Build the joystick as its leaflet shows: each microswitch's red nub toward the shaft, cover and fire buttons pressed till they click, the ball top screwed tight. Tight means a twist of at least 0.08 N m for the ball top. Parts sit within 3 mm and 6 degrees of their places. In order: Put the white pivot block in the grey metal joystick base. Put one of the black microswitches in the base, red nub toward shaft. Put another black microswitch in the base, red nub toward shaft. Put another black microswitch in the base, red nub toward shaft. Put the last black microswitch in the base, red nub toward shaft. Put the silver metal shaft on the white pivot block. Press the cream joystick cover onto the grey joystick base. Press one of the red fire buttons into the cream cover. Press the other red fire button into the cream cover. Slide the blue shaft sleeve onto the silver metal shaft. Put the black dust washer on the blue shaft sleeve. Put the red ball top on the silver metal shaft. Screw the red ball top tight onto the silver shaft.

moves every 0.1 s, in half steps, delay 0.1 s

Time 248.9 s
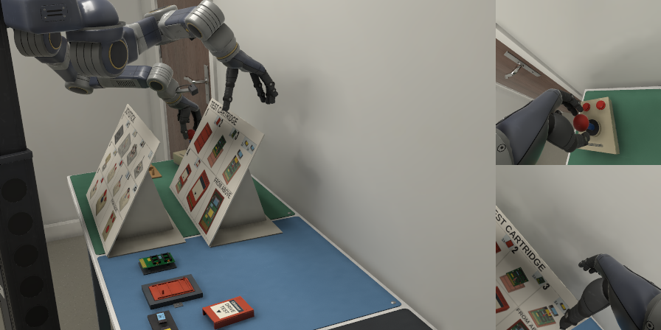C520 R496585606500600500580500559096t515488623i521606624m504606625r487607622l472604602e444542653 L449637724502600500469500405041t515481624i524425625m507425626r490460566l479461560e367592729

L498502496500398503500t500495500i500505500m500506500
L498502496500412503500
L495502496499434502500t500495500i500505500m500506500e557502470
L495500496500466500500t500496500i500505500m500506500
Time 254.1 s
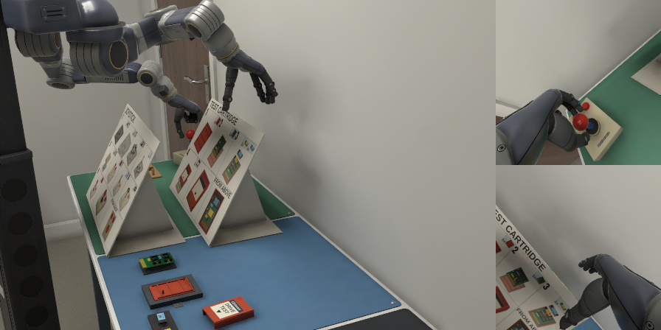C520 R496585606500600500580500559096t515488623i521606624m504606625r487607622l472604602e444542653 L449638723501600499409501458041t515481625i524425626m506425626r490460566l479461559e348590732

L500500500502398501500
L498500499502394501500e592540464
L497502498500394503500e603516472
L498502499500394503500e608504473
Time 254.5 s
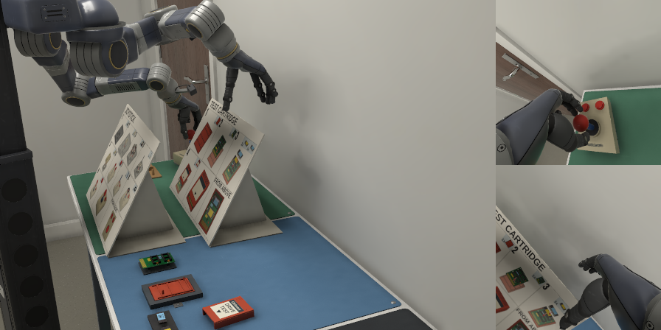C520 R496585606500600500580500559096t515488623i521606624m504606625r487607622l472604602e444542653 L449638724502600500465500406041t515481625i524425626m506425626r490460566l479461559e365599724

L498500499500396503500t500496500i500504500m500505500
L495500496500416503500t500494500i500506500m500506500
L495502494499440504500m500506500e555494476
L496500495499456502500t500495500i500506500m500506499e546458512
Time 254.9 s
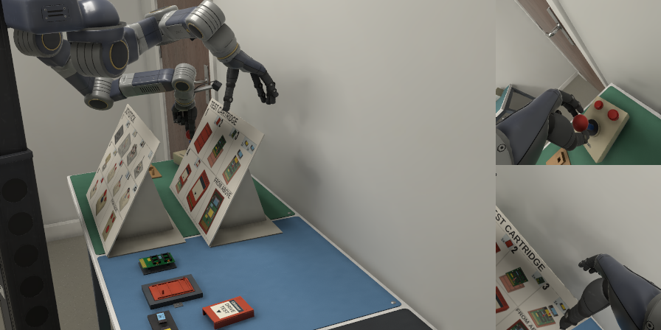C520 R497585606500600500580500559096t515488623i521606624m504606625r487607622l472604602e444542653 L449638724501600501528500404031t515477625i524430626m506430626r490460566l479461559e382599717

L498498499499474502500t500500499i500506500m500502499e530448530
L496498502499496502500i500506499e510468523
L496498499500528500500t501493499i500502499m500503499e483486522
L498498499500556500500t501485497i499503498m500506498r500500498l500499498
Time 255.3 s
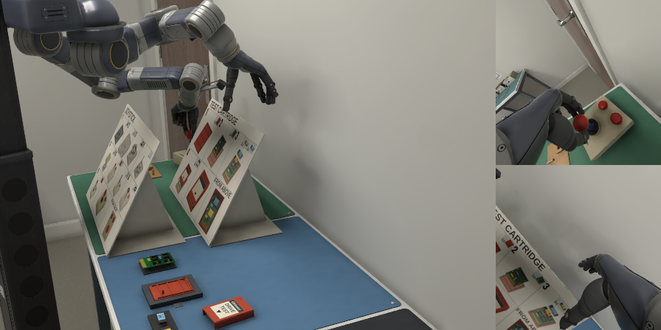C520 R497585606500600500580500559096t515488623i521606624m504606625r487607622l472604602e444542653 L449638724501600500530500405030t515478624i524434625m506432625r490460566l479461559e383592723

L497498500500580500500t502484497i499503499m500506498r500500497l501500497e440486537
L497498498500596500500t501487497i499505499l501500497
L497498498500604500500t500487497i499507499m500507498r500500497l501500497
L498498499500606500500t500486496i499508498m500508497r500500497
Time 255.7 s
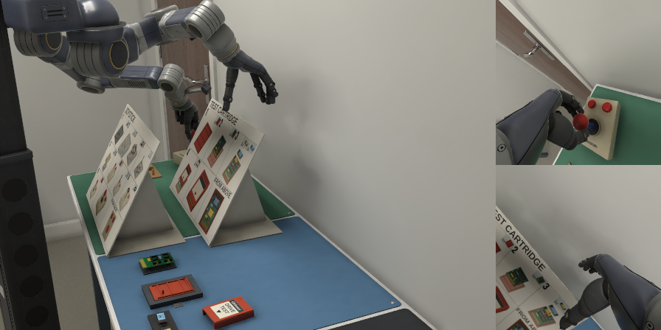C520 R496585606500600500580500559096t515488623i521606624m504606625r487607622l472604602e444542653 L449638724500600500462500407028t516475624i524432625m506433625r490460563l479461556e367588731

L498498499500606500500t500484496i499509498m500509497l500500498e408460533
L498498499500604500500i499508498r500500497l500500498
L497498498498596499500t499484496l500500498e443432530
L498498499498586499500r500499497l500499498
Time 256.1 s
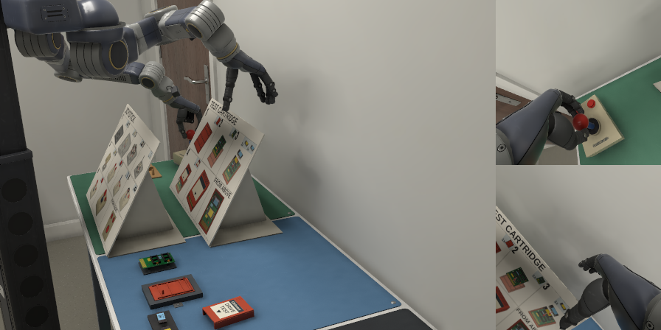C520 R496585606500600500580500559096t515488623i521606624m504606625r487607622l472604602e444543653 L449638724499600501412500453027t516475624i524433625m506433625r490460560l479461554e353581737

L500498500498578499500
L500498500498566499500e507434518
L499498502500558497500r499499499l500499499
L502498501501556498500
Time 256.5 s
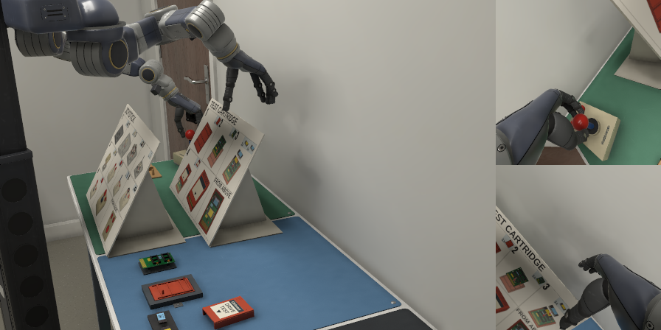C520 R496585606500600500580500559096t515488623i521606624m504606625r487607622l472604602e444542653 L449638724500600501400500508027t515475624i524433625m506433625r491459557l479460552e349565742

L502498501500560500500
L501496498499566502500r500499499l500499499e516564485
L502496497500570500500e528574479
L500498497500580500500
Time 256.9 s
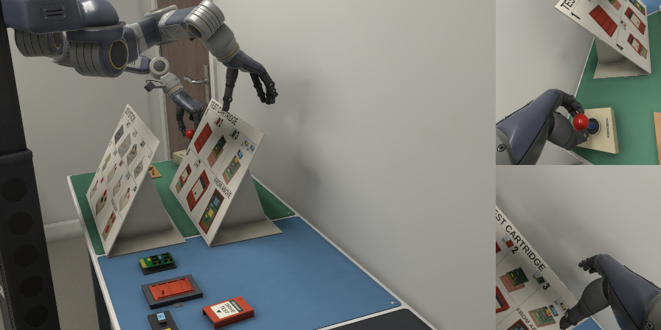C520 R496585606500600500580500559096t515488623i521606624m504606625r487607622l472604602e444542653 L449638724500600500415500552027t515475624i524433625m506433625r490458556l478458551e351570741

L498500499500594500500
L500498497500604500500e604488491
L501498498503606500500
L501496498503596500500
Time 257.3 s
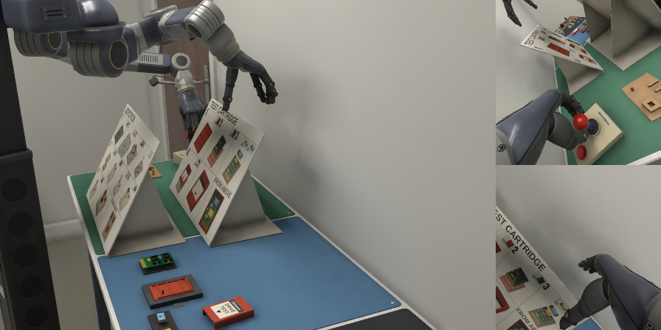C520 R496585606500600500580500559096t515488623i521606624m504606625r487607622l472604602e444543653 L449638724501600500481500598027t515475624i524433625m506433625r490458556l478458551e373574737

L500496497502580501500e595474474
L498496499502554501500
hold
hold
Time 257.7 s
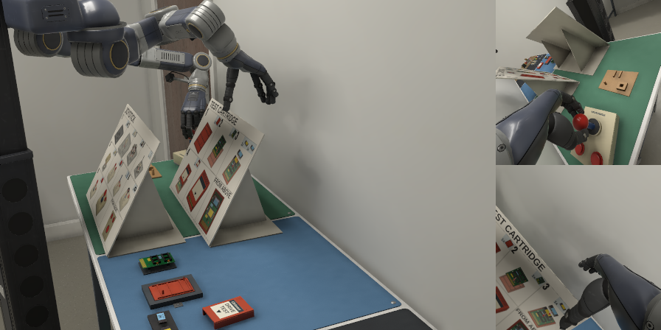C520 R496585606500600500580500559096t515488623i521606624m504606625r487607622l472604602e444542653 L449638724500600499521501598027t515475624i524433625m506433625r490458556l478458551e386571733

hold
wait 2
L498500499
hold
hold
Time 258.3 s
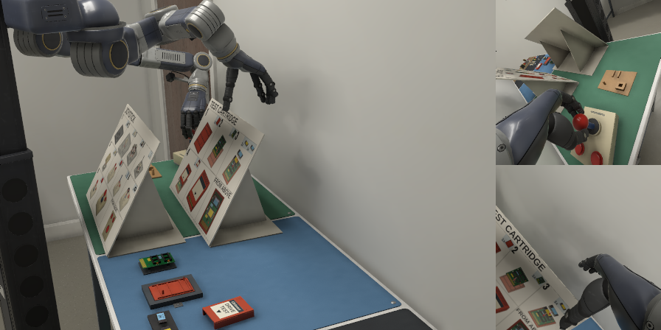C520 R496585606500600500580500559096t515488623i521606624m504606625r487607622l472604602e444542653 L449638724500600500521500598027t515475624i524433625m506433625r490458556l478458551e386570733

Lt499485497r500499500
Lt500493498i499503499m500504498
L498498499500498500500t500501500i500499500m500499500r500501500
L498498499500496500500t500501500i500498500m500498500r500501500
L497498498501490498500t500502500i500497500m500497500
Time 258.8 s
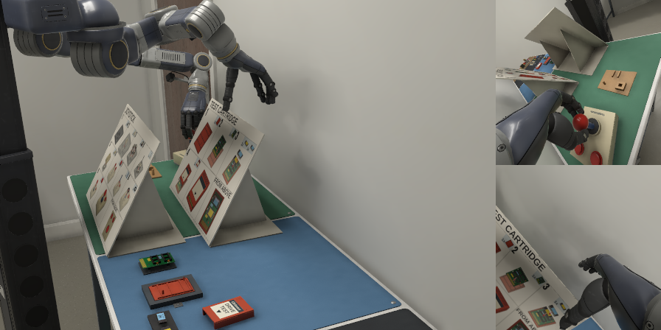C520 R496585606500600500580500559096t515488623i521606624m504606625r487607622l472604602e444542653 L449638724500600500520500598030t515476624i524432625m506432625r490458556l478458551e386571733

L497498498501468498500t500503500i500496500m500496500
L498498499500442500500t500505500i500495500m500494500r500501502l500501502e444514518
L498498499500418500500t500503500m500496500r500501506l500501503
L497500498498402499500t500502500l501502506e398520519
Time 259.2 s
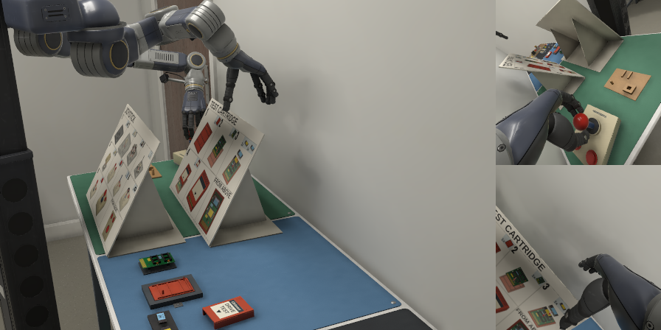C520 R496585606500600500580500559096t515488623i521606624m504606625r487607622l472604602e444542653 L449638724500600501488499599039t515480624i524427625m506426625r490459557l478459552e373574737

L497498498498396499500l500501504
L498498496498398499500r500500502
L500498497500408497500r500500502l500500502e426498505
L500498497501420498500r500500502
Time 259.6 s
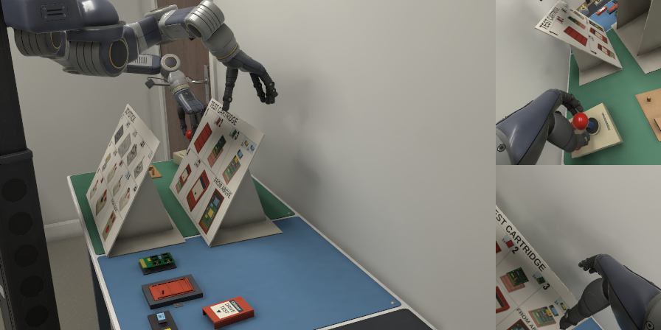C520 R496585606500600500580500559096t515488623i521606624m504606625r487607622l472604602e444542653 L449638724500600500422500563041t515481624i524426625m506425625r490460562l478460556e352575739

L500498497500426500500r500500502
L499498494498428499500r500500502l501500501e474516491
L499500494498430499500r500500502e479558474
L498500496500426500500l500500501
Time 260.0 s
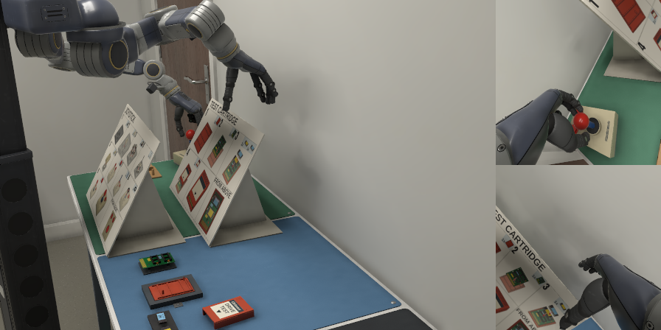C520 R496585606500600500580500559096t515488623i521606624m504606625r487607622l472604602e444542653 L449638724500600500402500518041t515481624i524425625m506425625r490460565l478460558e347575739

L498498499500418500500l500501501
L500498500500414500500
L503500500502406501500
L501500498502398501500
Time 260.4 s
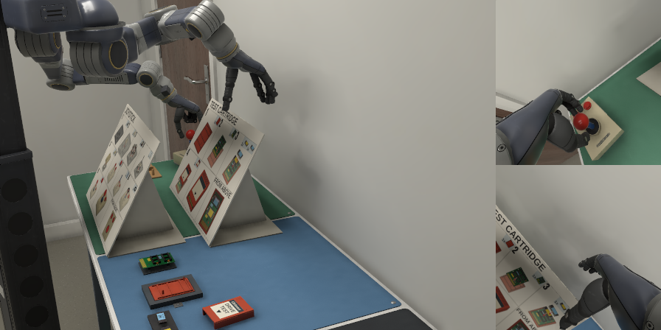C520 R496585606500600500580500559096t515488623i521606624m504606625r487607622l472604602e444542653 L449638724501600500413501451041t515481624i524425625m506425625r490460566l479461559e350593730

L498500499502394501500e592542464
L498502499500392503500e603518472
L498500499499394502500e606506472
L497500498500396503500t500497500i500503500m500503500
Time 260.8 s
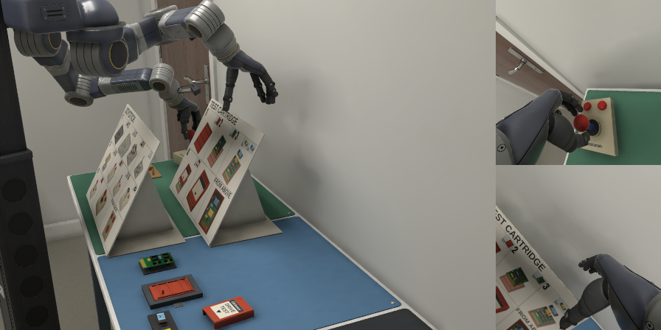C520 R496585606500600500580500559096t515488623i521606624m504606625r487607622l472604602e444542653 L449638724502600500465501406041t515481624i524425625m506425625r490460566l479461559e365598724

L495500496500414503500t500495500i500505500m500505500
L496500495500436503500t500495500i500505500e558490479
L498500496499452502500t500496500i500505500m500505500e550454517
L497500498499474502500t500496500i500505500m501505500e532446531
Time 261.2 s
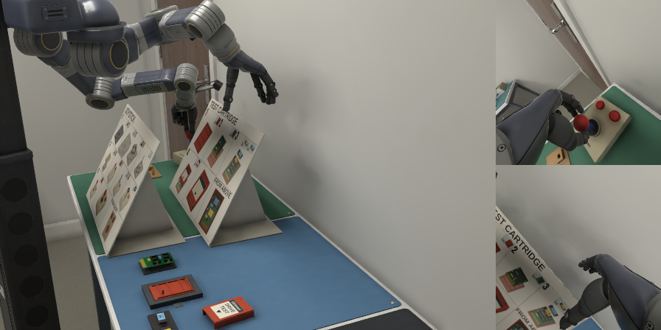C520 R496585606500600500580500559096t515488623i521606624m504606625r487607622l472604602e444542653 L449638724501600501533500406032t515477624i524430625m506430625r490460566l479461559e384595719

L494498501499496502500t500501500i500506500m501505500e510466523
L497498500499526502500t500497499i499502499m500501499e484484521
L498500499500556500500t501490498i499503499m500503498r500500498l500500499
L498500499500580500500t501483496i499504498m499504498r500500497l501500497e438486539
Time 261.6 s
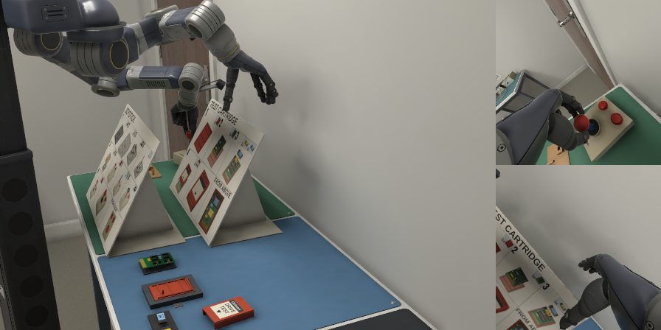C520 R496585606500600500580500559096t515488623i521606624m504606625r487607622l472604602e444542653 L449638724501600500526500403030t515478624i524433625m506433625r490460566l479461559e381591725

L497500498500598500500t501483496i499507498m500506498
L496498499500604500500i499508498m500507498r500500497l501499497
L497498498500606500500r500500497l501499497
L498498499500606500500e409458532
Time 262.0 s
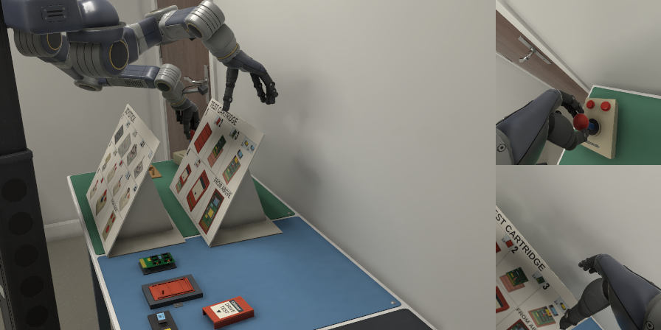C520 R496585606500600500580500559096t515488623i521606624m504606625r487607622l472604602e444542653 L449638724500600500454500411027t516475624i524433625m506433625r490460562l479461556e362586734

L498498499500604500500r500500497l500500498
L498498496500596500500e444432528
L498500499498588499500t500485496r500499497l500500498
L500498500498578499500
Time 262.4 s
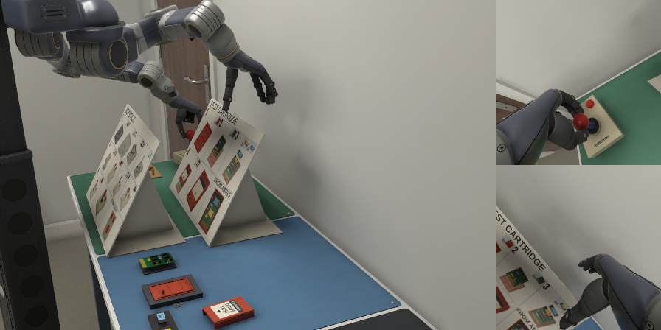C520 R496585606500600500580500559096t515488623i521606624m504606625r487607622l472604602e444542653 L449638724499600501408500460027t516475624i524433625m506433625r491460559l479460554e351576739

L499498502498566499500
L499498502498558499500r499499498l500499499
L500498503500554500500
L502498501500558500500
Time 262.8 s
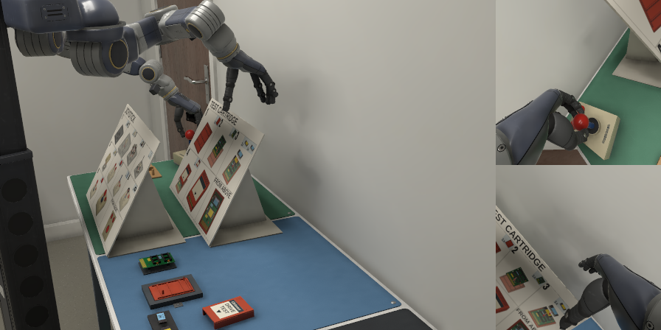C520 R496585606500600500580500559096t515488623i521606624m504606625r487607622l472604602e444542653 L448638724500600501401500517027t516475624i524433625m506433625r490459557l479460552e350563743

L501498498500564500500e515562486
L502498497500570500500r500498499l500499499e526578479
L500498497500580500500
L498498499500594500500
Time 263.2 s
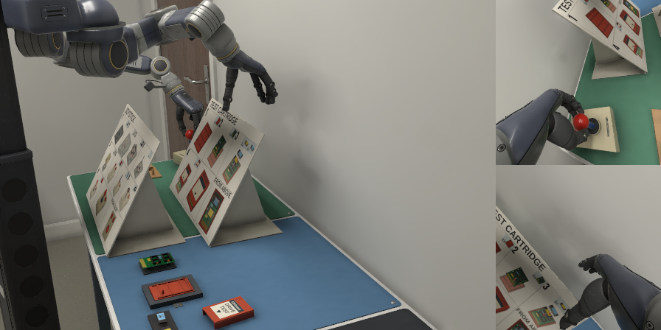C520 R496585606500600500580500559096t515488623i521606624m504606625r487607622l472604602e444543653 L449638724500600500422500562027t516475624i524433625m506433625r490457556l478459551e356575739

L498498499503602500500
L500498497503606500500
L500498497502598501500e614472478
L500498497502582501500
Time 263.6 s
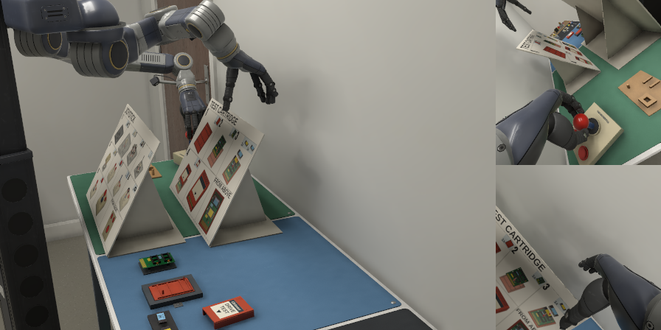C520 R496585606500600500580500559096t515488623i521606624m504606625r487607622l472604602e444542653 L449638724501600500487501599027t516475624i524433625m506433625r490457556l478458551e378573736

L498496499502556501500e568474479
L498496499502526501500
hold
hold
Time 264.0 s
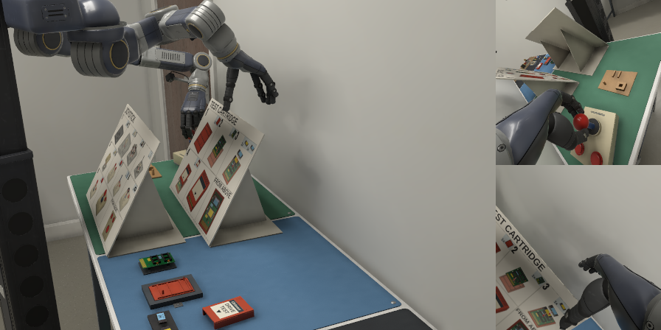C520 R496585606500600500580500559096t515488623i521606624m504606625r487607622l472604602e444542653 L449638724500600500522500598027t516475624i524433625m506433625r490457556l478458551e386569733

hold
L498500499500498500500t499493499i500504500m500504499
L498500499500496500500t501500500i500501500m500501500
Lt500501500i500498500m500498500
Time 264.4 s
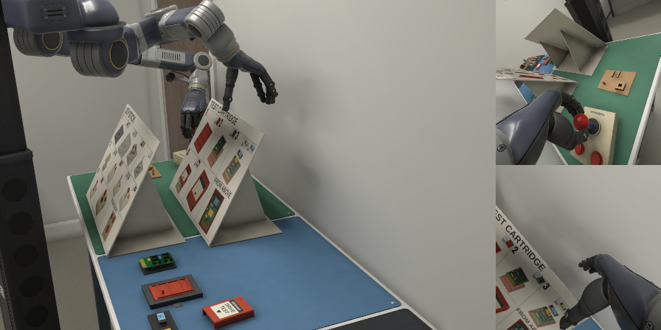C520 R496585606500600500580500559096t515488623i521606624m504606625r487607622l472604602e444542653 L449638724500600499521500598028t516475624i524432626m506432625r490457556l478458551e386570733

L497500498501494498500t500502500i500497500m500497500
L498500496501470498500t500503500i500496500m500496500
L498500499500442500500t500505500i500495500m500494500r500501502l500501501
L497498500500418500500t499503500r500504504l501502505e418516523
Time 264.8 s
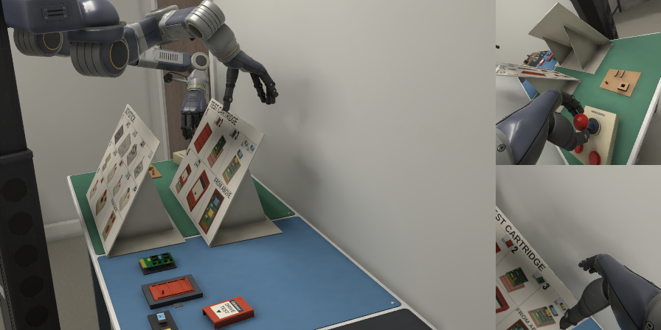C520 R496585606500600500580500559096t515488623i521606624m504606625r487607622l472604602e444542653 L449638724501600500510500600033t516478624i524430626m506429625r490457556l478458551e383571734

L497498498500402500500t499502500m500497500r500501505l500501504
L497498498498396499500i499499500r500501503l501502504e396514515
L500498497500398497500r500499505l500501504
L498498496500410497500l501501504
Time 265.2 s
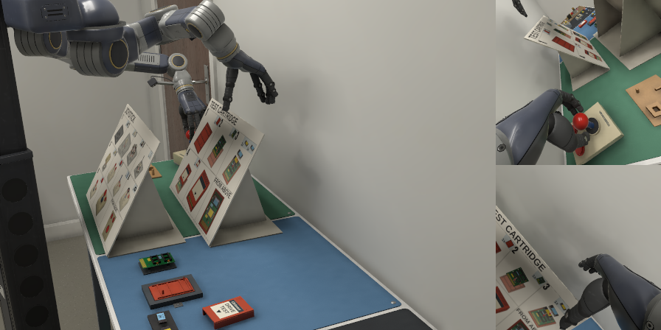C520 R496585606500600500580500559096t515488623i521606624m504606625r487607622l472604602e444542653 L449638724500600501435499576041t515481624i524426626m506425625r490459561l478461555e357574739

L498498496498422499500e451482506
L500500497500428500500r500500502
L500500497500432500500l500500501e479482504
L499498494498436499500r500501501
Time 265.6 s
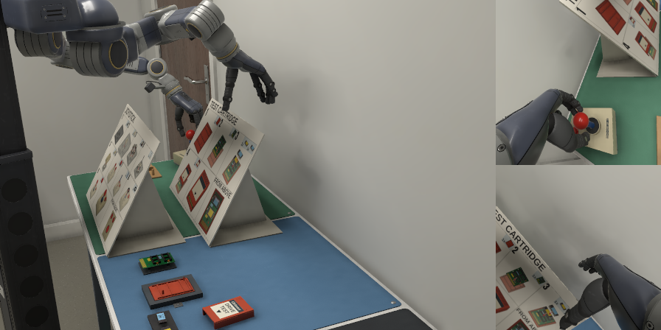C520 R496585606500600500580500559096t515488623i521606624m504606625r487607622l472604602e444542653 L449638724500600501406500533041t515481624i523426626m506425625r490459564l479461559e349570741

L498498496498438499500r500501501
L498500496500434500500
L501500498500426500500
L503498500500418500500
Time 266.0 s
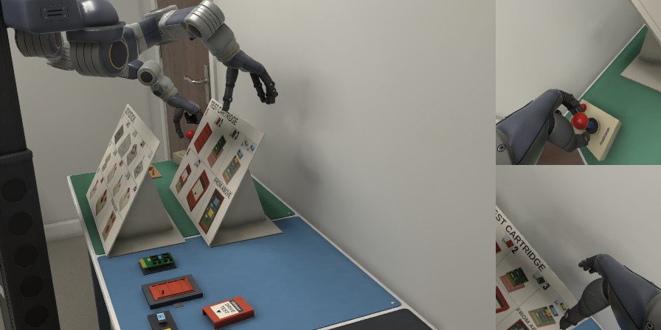C520 R496585606500600500580500559096t515488623i521606624m504606625r487607622l472604602e444542653 L448638724500600500403500478041t515481624i523426626m506425625r490460566l479461559e347578738

L501498498502406501500e551570468
L500498500502398501500
L500498500502394501500e594548465
L498500499502392501500
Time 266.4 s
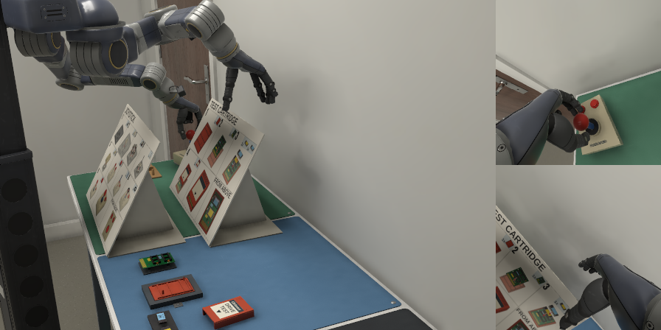C520 R496585606500600500580500559096t515488623i521606624m504606625r487607622l472604602e444542653 L449638724501600499442500419041t515481624i523425626m506425625r490460566l479461559e361591730

L500500497500392503500e605526456
L498502496500396503500t500496500i500505500m500504500
L496500495500410503500t500495500m500505500
L495502496499428502500t500495500i500506500m500505500e564484481
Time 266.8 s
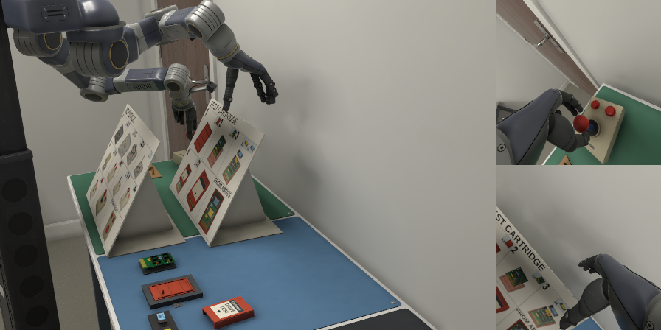C520 R496585606500600500580500559096t515488623i521606624m504606625r487607622l472604602e444542653 L449638724501600501517500401037t515479624i523428626m506427625r490460566l479461559e381596720

L497500498499460502500t500496500i500506500m500505500
L497498500502496501500t500496500i500506500m500505500
L497498498500532500500t500501500i500501500m500505500e481492518
L498498499500560500500t500497499i500503499m500501499
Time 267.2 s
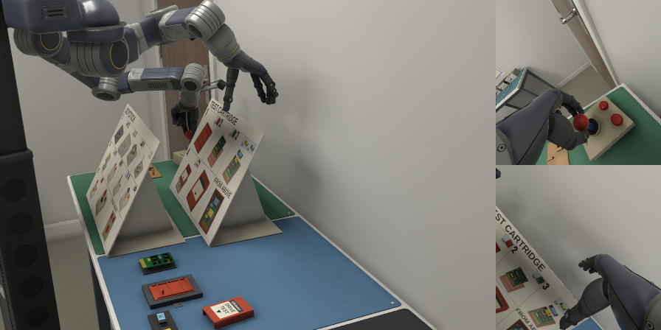C520 R496585606500600500580500559096t515488623i521606624m504606625r487607622l472604602e444542653 L449638724501600501539500408030t515477625i524432626m506432626r490460566l479461559e385594720

L497500500500582500500t500490497i500505498m500503498r500500498l500500499
L498500499500598500500t500483496i499508498m500504498r500500497l501500497e416478545
L497498498500606500500t500487497i499506498
L497498498500606500500t500487497i499507498m500506498r500500497l501499497e404462541
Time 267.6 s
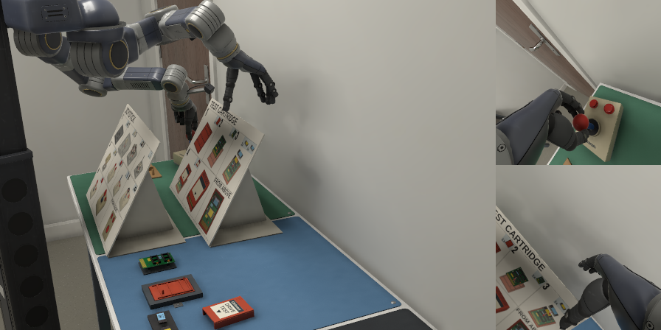C520 R496585606500600500580500559096t515488623i521606624m504606625r487607622l472604602e444542653 L449638724501600500471501404027t515475624i524433625m506433625r490460564l479461558e366589731

L497498498500606500500t501486497i499508498r500500497l501499497
L498498499500604500500t501485497m500507498e422438534
L500498497498596499500r500500497l500500498
L498498499498588499500i499509498l500500498
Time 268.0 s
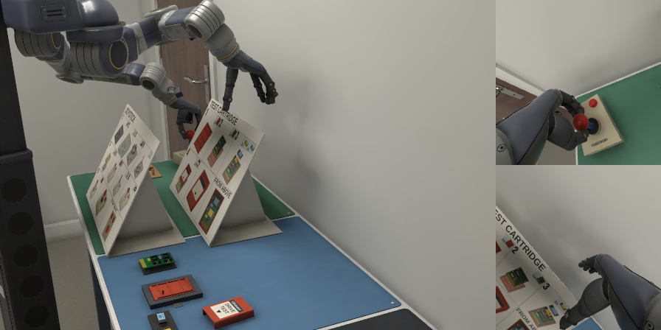C520 R496585606500600500580500559096t515488623i521606624m504606625r487607622l472604602e444542653 L449638724500600501411500454027t516475624i524433625m507433625r490460560l479460554e350576739

L498498499498578499500e494418525
L499498502498564499500r500499498l500499498
L500498503500556500500
L500498503500554500500
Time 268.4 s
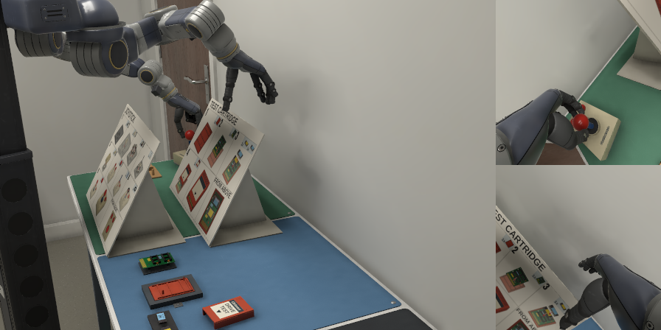C520 R496585606500600500580500559096t515488623i521606624m504606625r487607622l472604602e444543653 L448638724500600501400500508027t516475624i525434625m507433625r490459558l479460552e350562743

L500498500500560500500t501485496i498508498r499499499l500499499
L501498498500566500500e515568484
L502498497500570500500e528576479
L500498497500582500500r500499499
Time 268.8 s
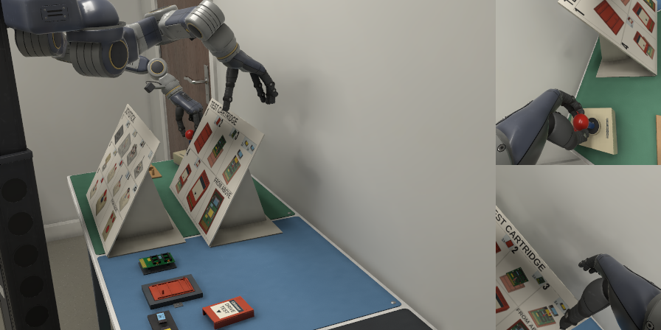C520 R496585606500600500580500559096t515488623i521606624m504606625r487607622l472604602e444542653 L449638724500600501411500546027t516475624i524434625m507433625r490458557l478459551e351570741

L498498499500596500500
L501498498502604501500e606488489
L500498497503606500500
L500498497502598501500e611472476
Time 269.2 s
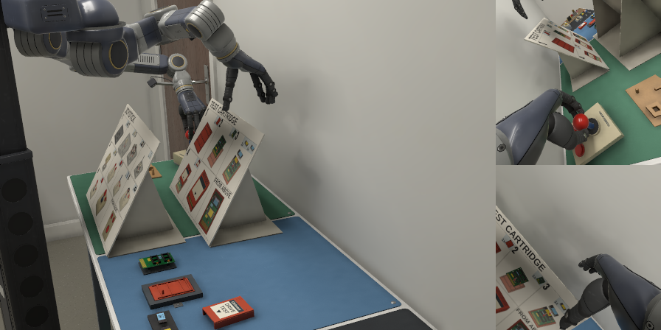C520 R496585606500600500580500559096t515488623i521606624m504606625r487607622l472604602e444542653 L449638724501600500471500596027t516475624i524433625m507433625r490458556l478458551e373574737

L498498499502582501500e598468473
L498496499502554501500
L498496499502522501500
hold
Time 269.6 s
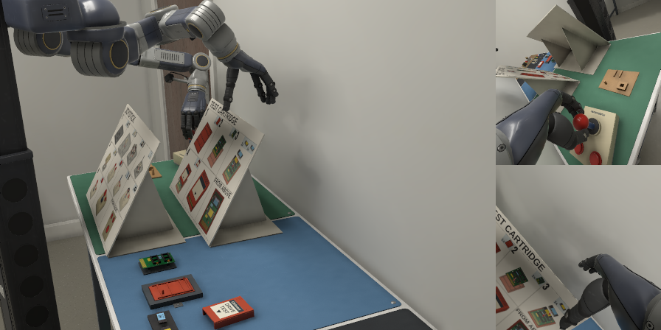C520 R496585606500600500580500559096t515488623i521606624m504606625r487607622l472604602e444542653 L449638724500600499522500597027t516475624i524433625m507433625r490458556l478458551e387569733

hold
Lr500499500
Lt500493499i499504499m500503499
L498498499501498498500t500501500i500499500m500499500r500501500
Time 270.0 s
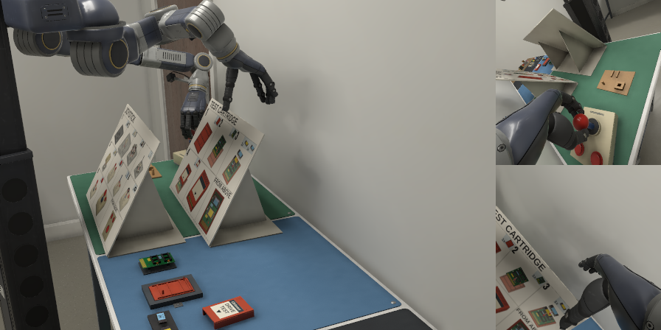C520 R496585606500600500580500559096t515488623i521606624m504606625r487607622l472604602e444542653 L449638724500600500523500597027t516475624i524433625m507433625r490457556l478458551e387569733

L498498499501496498500t500502500i500498500m500498500r500501500
L497500498500490500500t500503500i500497500m500497500
L497500498500466500500t500503500i500496500m500496500
L498498499500440500500t500505500i500494500m500495500r500501502l500501501e439510522
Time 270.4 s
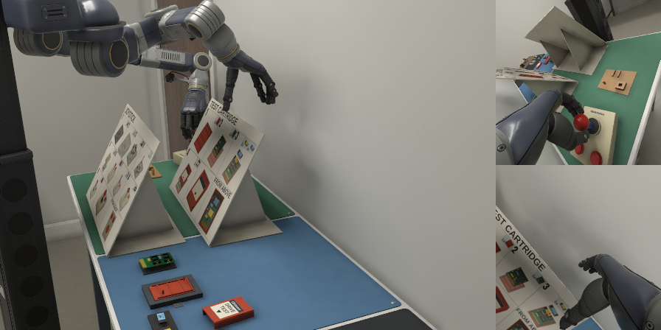C520 R496585606500600500580500559096t515488623i521606624m504606625r487607622l472604602e444542653 L449638724500600500515500599033t516478624i524431626m507430625r490458556l478458551e383571734

L498498499498418499500t500503500r500501504l500501503
L497498498498402499500l501503504e396516522
L497498498498394499500r500501506l501501505
L498498499500396500500e401502508
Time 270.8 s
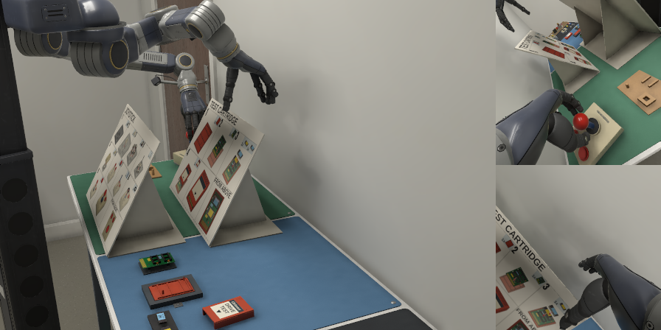C520 R496585606500600500580500559096t515488623i521606624m504606625r487607622l472604602e444542653 L449638724500600500451500587041t515481624i524425626m507426625r490459560l479461554e361574739

L500498497501410498500r500500504l500501503e432474511
L501498496501426498500r500500502l500500502e464436518
L500498497500432497500r500500502l500500502e499398522
L498498499498442499500
